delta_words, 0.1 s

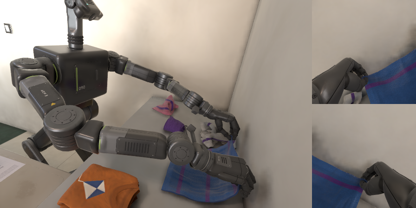R 279 387 362, 53 85 6, 83 -50 -26, 0, tips 17 45 122, 20 58 125, 4 55 124, -12 52 122, -28 53 109. L 353 385 602, 42 85 -31, -83 50 26, 0, tips 16 -44 122, 20 -58 125, 4 -54 124, -13 -51 122, -28 -53 109. Base. Camera 1304, 4 40 92, 100 -9 0

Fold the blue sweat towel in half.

R right 4 down 4 near 1 tipaway 0 open 1t501515493i499487495m500497498r500500500l500500500 L right 3 down 3 near 1 tipaway 0t501484493i500513495m500504498r500500500l500500500 B500500500
